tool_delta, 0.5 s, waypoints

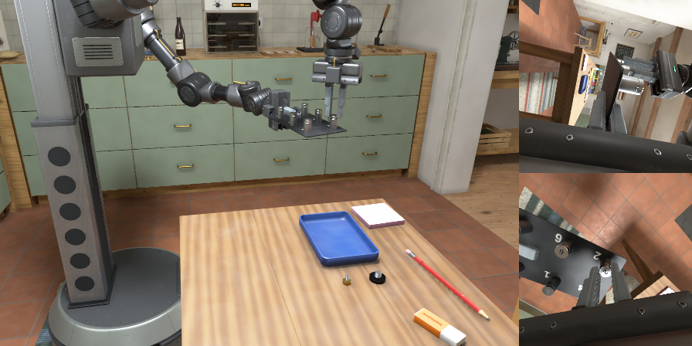R 185 248 988, 0 100 1, 91 1 -42, 18. L 99 289 1081, 44 1 -90, 0 -100 -1, 3. Camera 396, 0 38 92, 100 0 0

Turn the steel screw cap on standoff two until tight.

R500499500500500630483 L500501500498501500497
